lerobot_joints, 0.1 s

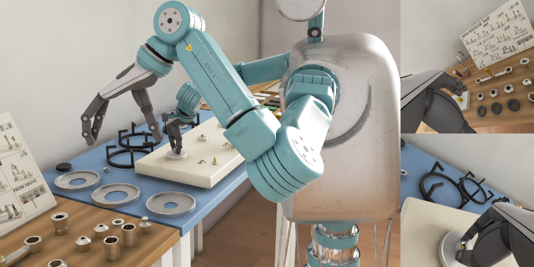R joints 80 23 -85 105 42 -115 124, 502 -135 75, 0 0 -100, 63 -78 0, 4, tips 12 32 124, 16 59 125, 6 44 66. L joints 13 81 42 115 79 -105 29, 389 488 341, 0 0 -100, -97 -25 0, 96, tips 15 12 123, 21 -106 124, 4 -106 125. Torso joints 263. Base. Camera 42 1247 628, 25 -91 -33, -97 -26 -2
{"right_j1.pos": 80.1, "right_j2.pos": 23.3, "right_j3.pos": -84.7, "right_j4.pos": 104.9, "right_j5.pos": 42.4, "right_j6.pos": -115.3, "right_j7.pos": 124.3, "right_grip.pos": 4, "right_thumb_x.pos": 12.4, "right_thumb_y.pos": 32.4, "right_thumb_z.pos": 123.7, "right_index_x.pos": 15.5, "right_index_y.pos": 59.3, "right_index_z.pos": 125.3, "right_middle_x.pos": 6.4, "right_middle_y.pos": 43.6, "right_middle_z.pos": 66.5, "left_j1.pos": 12.9, "left_j2.pos": 80.9, "left_j3.pos": 42.5, "left_j4.pos": 115.5, "left_j5.pos": 78.8, "left_j6.pos": -104.5, "left_j7.pos": 29.3, "left_grip.pos": 100, "left_thumb_x.pos": 15.1, "left_thumb_y.pos": 12.0, "left_thumb_z.pos": 123.1, "left_index_x.pos": 21.2, "left_index_y.pos": -105.7, "left_index_z.pos": 124.2, "left_middle_x.pos": 4.1, "left_middle_y.pos": -106.2, "left_middle_z.pos": 125.3, "t1.pos": 263.4, "forward.pos": 0.0, "left.pos": 0.0, "turn_left.pos": 0.0}

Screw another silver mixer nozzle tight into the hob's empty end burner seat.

{"right_j1.pos": 80.1, "right_j2.pos": 23.3, "right_j3.pos": -84.7, "right_j4.pos": 105.1, "right_j5.pos": 42.6, "right_j6.pos": -115.4, "right_j7.pos": 124.2, "right_grip.pos": 0, "right_thumb_x.pos": 15.4, "right_thumb_y.pos": 44.4, "right_thumb_z.pos": 120.7, "right_index_x.pos": 17.5, "right_index_y.pos": 47.3, "right_index_z.pos": 121.3, "right_middle_x.pos": 6.3, "right_middle_y.pos": 43.6, "right_middle_z.pos": 64.8, "left_j1.pos": 12.9, "left_j2.pos": 80.8, "left_j3.pos": 42.6, "left_j4.pos": 115.5, "left_j5.pos": 78.8, "left_j6.pos": -104.6, "left_j7.pos": 29.3, "left_grip.pos": 100, "left_thumb_x.pos": 15.1, "left_thumb_y.pos": 12.0, "left_thumb_z.pos": 123.1, "left_index_x.pos": 21.2, "left_index_y.pos": -105.7, "left_index_z.pos": 124.2, "left_middle_x.pos": 4.1, "left_middle_y.pos": -106.2, "left_middle_z.pos": 125.3, "t1.pos": 263.4, "forward.pos": 0.1, "left.pos": 0.0, "turn_left.pos": 0.0}
